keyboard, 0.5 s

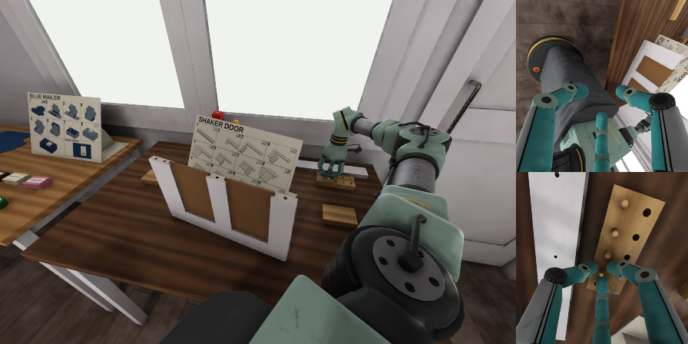R 301 511 642, 0 100 0, -48 0 -88, 17, tips 0 -17 147, 14 8 147, -14 8 146. L -445 210 -40, 38 82 43, -40 -27 87, 46, tips 0 31 146, 27 -15 146, -27 -16 146. Base. Head -48 38. Camera 548, 0 62 79, 100 0 0

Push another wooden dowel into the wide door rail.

R> x17 thumb 0 9 0 index -8 -5 0 middle 7 -4 0 L> x1
